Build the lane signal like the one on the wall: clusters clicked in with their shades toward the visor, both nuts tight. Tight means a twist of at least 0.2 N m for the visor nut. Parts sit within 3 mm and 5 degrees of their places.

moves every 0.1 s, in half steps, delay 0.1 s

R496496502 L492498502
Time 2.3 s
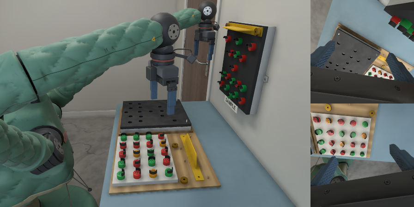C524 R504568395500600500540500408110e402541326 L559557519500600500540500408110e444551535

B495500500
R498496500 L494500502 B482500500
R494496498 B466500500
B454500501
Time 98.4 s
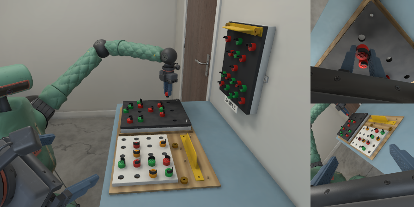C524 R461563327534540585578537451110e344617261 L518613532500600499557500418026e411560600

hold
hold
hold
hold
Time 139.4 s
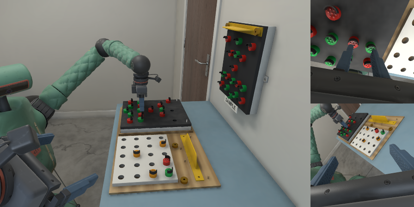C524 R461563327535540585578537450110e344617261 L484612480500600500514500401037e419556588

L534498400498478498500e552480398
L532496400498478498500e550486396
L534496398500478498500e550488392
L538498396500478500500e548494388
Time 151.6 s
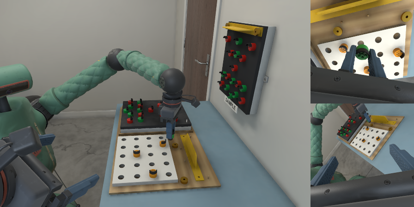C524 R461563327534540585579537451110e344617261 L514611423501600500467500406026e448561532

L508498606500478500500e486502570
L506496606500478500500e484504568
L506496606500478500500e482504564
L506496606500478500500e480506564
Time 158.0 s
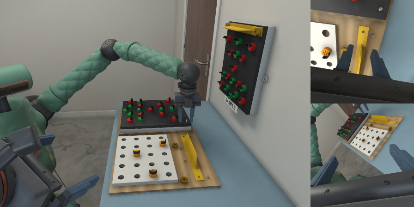C524 R461563327534540585579537451110e344617261 L533614452500600500600500503037e439551539

L500502494
hold
hold
L502512462500500500493
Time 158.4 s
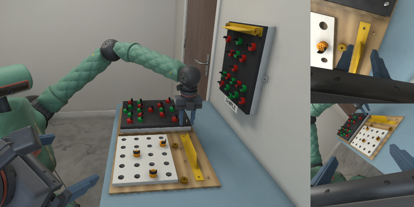C524 R461563328534540585579537451110e344617261 L534615450501600500600499509037e439550536

L504528422
L506542400e538536408
L506540408e532536412
L504546426e530538426
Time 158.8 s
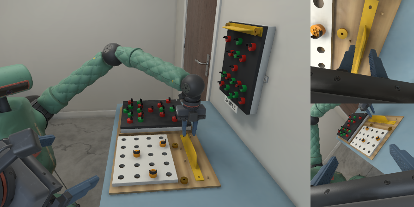C524 R461563327534540585578538451110e344617261 L535622435500600500600500509030e443554525

L502548450498502500500e528538446
L500530476e520528468
hold
hold
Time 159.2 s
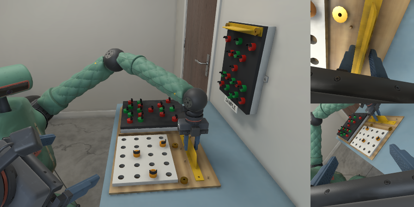C524 R461563327534540585579537451110e345617261 L536630425500600500600500509030e447559516

hold
L498496502500500500470
hold
hold
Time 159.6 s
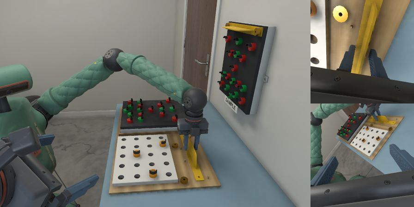C524 R461563327534540585579537451110e344617261 L536630425500600500600500508025e447559516

hold
L498490502
L498458502
L498418502
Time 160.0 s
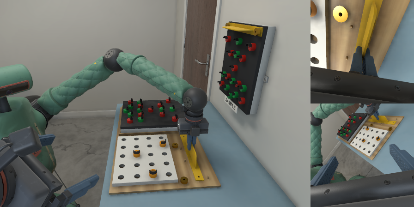C524 R461563327534540585578537451110e344617261 L536629425500600500600500508004e447559516

L496396502
L496400508e488484474
L498430540
L498462574
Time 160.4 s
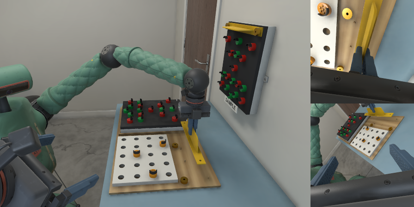C524 R461563327534540585579537451110e344617261 L535610426500600500600500508004e444554515

L498484602
L496490608e490494568
L496494606e488494566
L494496602e490500564
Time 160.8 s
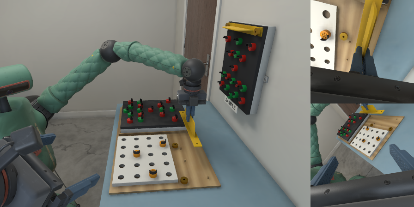C524 R461563328534540585579537451110e345617261 L536608447500600499600500509004e440550529

L496496604e490504566
L498496608500498500500e488506566
L496496604e488508560
L496496604e486510560
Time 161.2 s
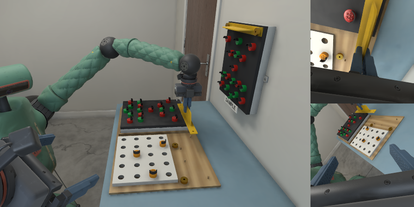C524 R461563327534540585579537451110e344617261 L535608468500600499600500509004e436549545

L496496604e486510558
L496496602
L496498604
L498504604e486516554
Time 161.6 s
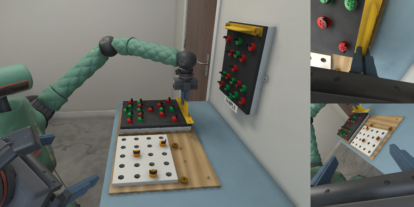C524 R461563327534540585579537451110e344617261 L535608489500600499600500509004e431549560

L498520588
L496530564
L498524538
hold
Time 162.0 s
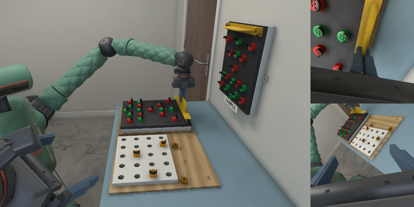C524 R461563327534540585578537451110e344617261 L535613506500600499600500509004e427552572

hold
hold
L496498502
L496502502
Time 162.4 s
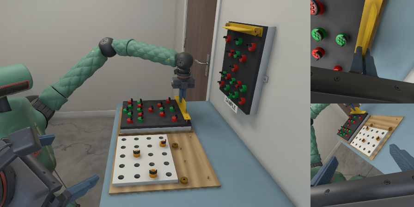C524 R461563327534540585579537451110e344617261 L535613506500600500600500509004e427553573

L498504500
L498506500
L498506500
L498506502
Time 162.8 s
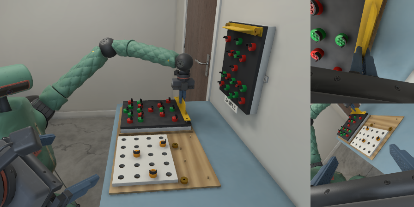C524 R461563327534540585579537451110e344617261 L535615506500600500600500509004e427554574

L498506502
L498508502
L498508502
L498508502
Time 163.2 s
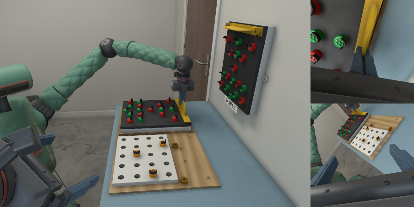C524 R461563327534540585579537451110e344617261 L535617506500600500600500509004e427554574

L496506502
hold
hold
hold
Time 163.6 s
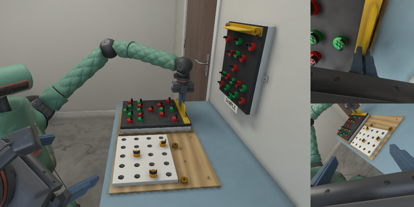C524 R461563327534540585579537451110e344617261 L535619506500600500600500509004e427555574

hold
L498500502500500500532
hold
hold
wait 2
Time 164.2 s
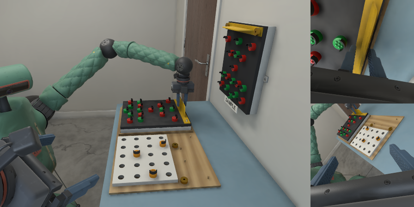C524 R461563327534540585579537451110e344617261 L535619506500600500600500509035e428555574

L498488502
L498454502e502486480
L496424496500498498500e498476470
L490432470500486498500e502474460
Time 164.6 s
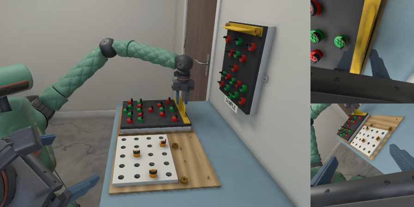C524 R461563327534540585578537451110e344617261 L535614506500600500600500510036e427554574

L486464442500472500500e510480448
L484488426500466500500e516480442
L484496426500464500500e514482442
L482496428500464500500e514482442
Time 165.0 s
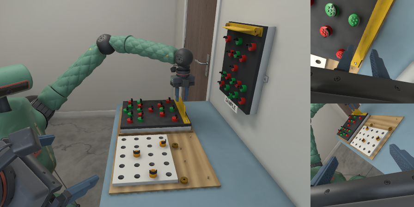C524 R461563327534540585578537451110e344617261 L532607494500600500596500529036e426548566

L482496424500462500500
L482496424498464500500e524504454
L484498424498464500500e528510458
L484500428500464500500
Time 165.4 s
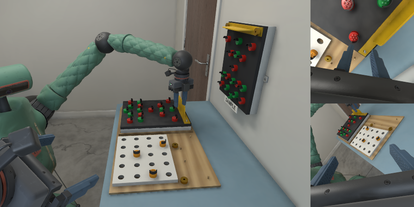C524 R461563327534540585579537451110e344617261 L529607478500600500585500553036e427544556

L482496424500464500500
L482496424500464500500
L482496424498464500500
L482498426500464500500e508490428
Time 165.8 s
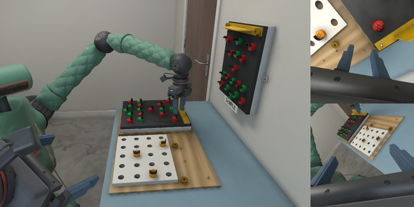C524 R461563327534540585579537451110e344617261 L526607462500600500568500574036e429542546

L482500426500464500500e506488424
L484512428500464498500e508492426
L484526432498464498500e510500432
L486546446498464500500e514508442
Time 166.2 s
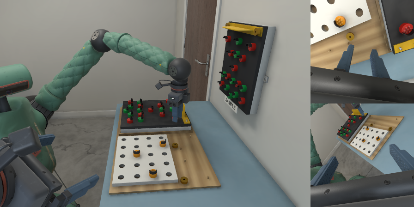C524 R461563327534540585579537451110e344617261 L523609446500600500546499589036e429538533

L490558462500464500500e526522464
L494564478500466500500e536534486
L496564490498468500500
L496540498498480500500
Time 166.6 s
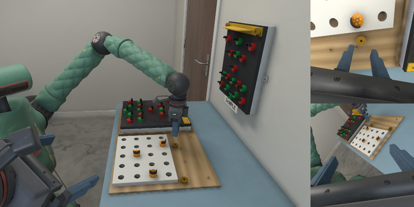C524 R461563327534540585579537451110e345617261 L521622439500600500522500597036e431540526

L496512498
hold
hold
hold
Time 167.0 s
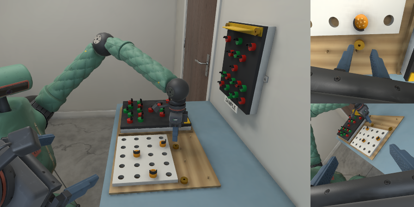C524 R461563327534540585579537451110e344617261 L521625438500600500517500599036e433541526

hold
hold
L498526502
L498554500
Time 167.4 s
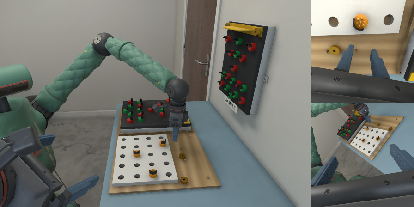C524 R461563327534540585579537451110e344617261 L521626438500600500517500599036e433541526

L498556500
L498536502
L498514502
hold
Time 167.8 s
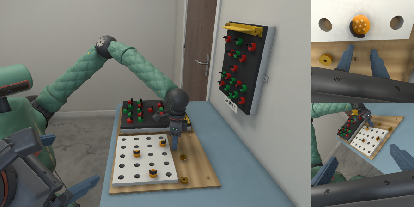C524 R461563327534540585579537451110e344617261 L521636438500600500517500599036e436545526

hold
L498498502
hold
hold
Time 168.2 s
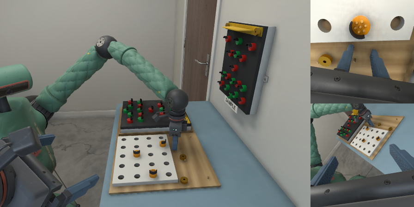C524 R461563327534540585579537451110e344617261 L521636438500600500517500599036e436545526

L498476502
L498454502
L498442502e494490486
L498446502
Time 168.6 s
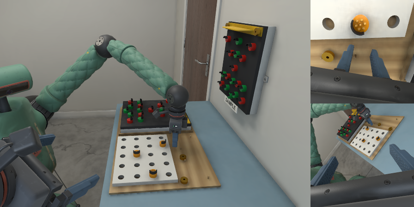C524 R461563327534540585579537451110e344617261 L521631438500600499517501599036e435544527

L498466500
L498486502
L498498502
hold
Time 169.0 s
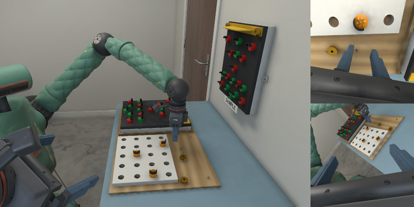C524 R461563327534540585578537451110e344617261 L521625438500600500517500599036e433541526

L498496500500498500500
L498488498500484500500
L500482496500470500500e508508482
L502480492500464498500e514514486
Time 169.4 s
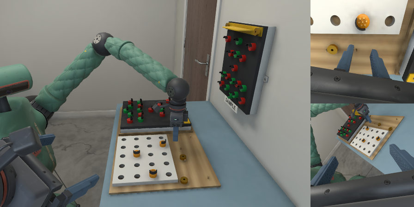C524 R461563327534540585579537451110e344617261 L521624438500600500509500600036e432541525

L504484490500464500500e514514480
L504486484500462500500
L504488482500462500500
L504490480500464500500e514512468
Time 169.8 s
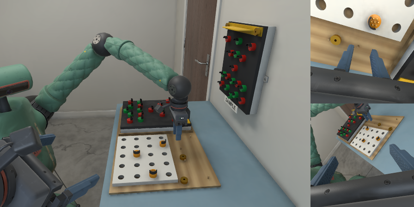C524 R461563327534540585579537451110e344617261 L522621435500600500482500598036e433541523

L504494482500464500500e522522480
L506496484500464500500e518520476
L504496482500462500500
L504496480500462498500
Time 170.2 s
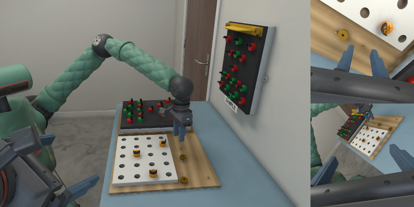C524 R461563328534540585579537451110e344617261 L524621431500600500457500590036e434542519

L504496480500464498500e514516468
L506496482500464500500e524526480
L506500484498464500500e520522474
L506500482498462500500e512516464
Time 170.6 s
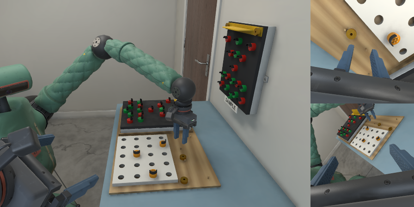C524 R461563327534540585578537451110e344617261 L525621426500600500435500576036e435543515

L504498480500462500500e516520468
L502500480500462500500e524526476
L504504482500464500500e520524474
L504506486500464500500e514520468
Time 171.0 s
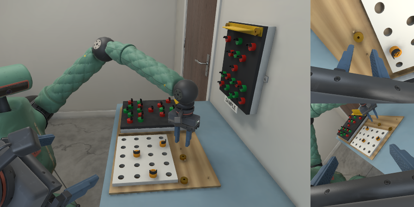C524 R461563327534540585579537451110e344617261 L526621422500600500417500555036e436545511

L504508486500464500500e516522472
L502512490500464498500e522526484
L502514494500466498500e518524486
L500508498500478500500e512518484
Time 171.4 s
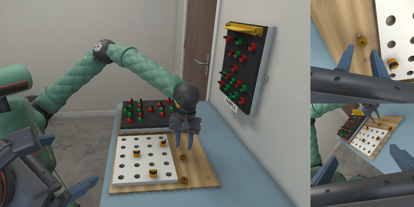C524 R461563327534540585579537451110e344617261 L527624419500600500405500532036e438547508

L498500500498492500500
hold
L498498504500500500500
L498498502
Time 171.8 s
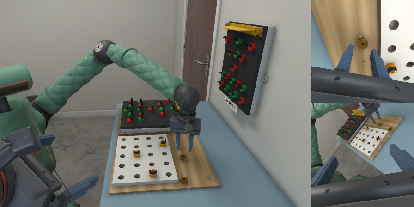C524 R461563327534540585579537451110e344617261 L528625419500600500403501525036e438548508

hold
L498500502
L496526502
L496552502
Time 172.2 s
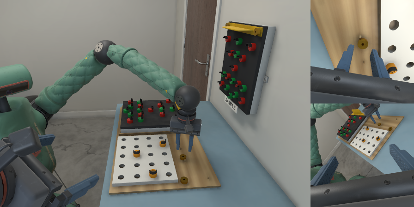C524 R461563327534540585579537451110e344617261 L528626419500600500403500525036e439548508

L496554502
L498536502
L498514502
hold
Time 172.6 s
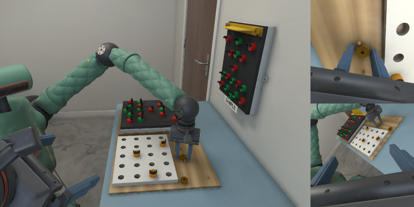C524 R461563327534540585578537451110e344617261 L527636419500600500403500525036e441551508

hold
hold
L498496502500500500483
hold
hold
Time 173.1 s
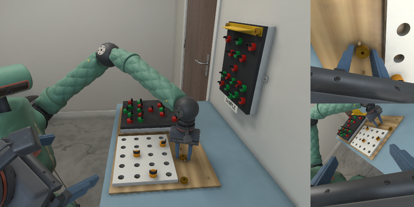C524 R461563327534540585579537451110e344617261 L527636419500600500403500525034e441551508

hold
L498490500
L498450500
L498410504500498500500
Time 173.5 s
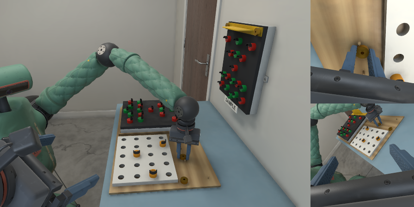C524 R461563327534540585579537451110e344617261 L527635419500600500403500525024e441551508

L500394522500488498500
L504410542500478500500
L510438568500472500500e494492530
L516464588500470500500e506506554
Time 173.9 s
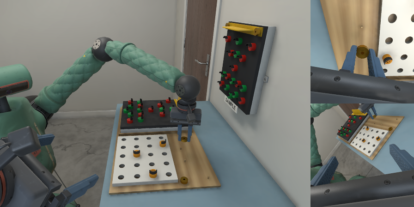C524 R461563327534540585579537451110e344617261 L528616424500600500401500515024e436545510

L516482602500470500500e504506560
L516492602498470500500e500502550
L516496600500470500500e504512558
L516496600500470500500e512522564
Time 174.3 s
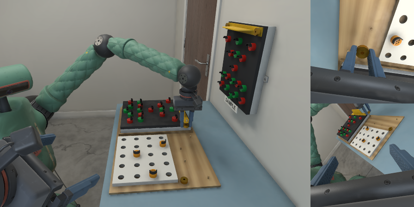C524 R461563328534540585579537451110e344617261 L532613445500600499400500493024e434543524

L518500604500470500500e508520560
L516500604500472500500e500510548
L514498596500472500500
L512496580500476500500
